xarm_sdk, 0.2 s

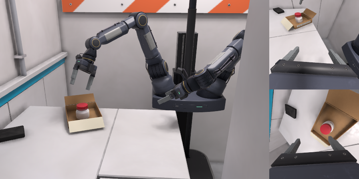R 437 -600 187, 46 -23 -86, -71 48 -51, 100. L 423 -176 126, -30 -77 -57, -93 37 0, 106. Camera 1556 -251 584, -94 -6 -35, -7 100 0
right.set_servo_cartesian([436.8, -599.6, 187.0, -149.3, 3.3, -122.3])
right.set_gripper_position(774)
left.set_servo_cartesian([423.0, -176.0, 126.0, -179.6, -55.4, -111.8])
left.set_gripper_position(819)

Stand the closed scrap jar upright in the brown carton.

right.set_servo_cartesian([438.0, -599.7, 200.5, -138.4, 4.4, -121.5])
left.set_servo_cartesian([422.9, -175.9, 126.1, -179.5, -55.4, -111.8])
